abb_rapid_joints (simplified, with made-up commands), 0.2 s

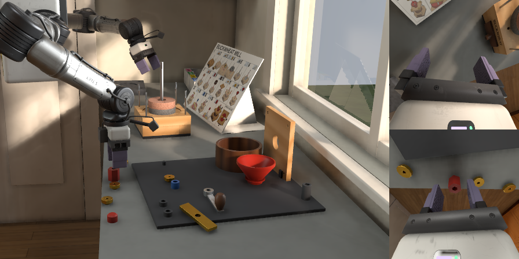R joints 60 112 -100 137 68 -56 31, 183 -483 59, 0 0 -100, -1 -100 0, 51. L joints 79 58 -85 129 67 -65 32, 464 180 180, 37 -33 -87, -67 -75 0, 94. Torso joints 352. Base. Camera -89 -1795 563, 34 89 -30, 94 -35 2
T_ROB_R: MoveAbsJ [59.8,112.1,-99.9,137.0,67.9,-56.3,30.9], v10, fine, tool0;
T_ROB_R: g_MoveTo 51.2;
T_ROB_L: MoveAbsJ [79.0,57.9,-84.5,128.9,67.5,-64.6,32.4], v10, fine, tool0;
T_ROB_L: g_MoveTo 94.0;
Set_torso [352.1];
Set_base [0.0,0.0,0.0];

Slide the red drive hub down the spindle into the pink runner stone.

T_ROB_R: MoveAbsJ [58.9,110.0,-102.2,135.5,65.1,-54.0,32.8], v100, fine, tool0;
Set_base [0.1,-0.1,0.0];
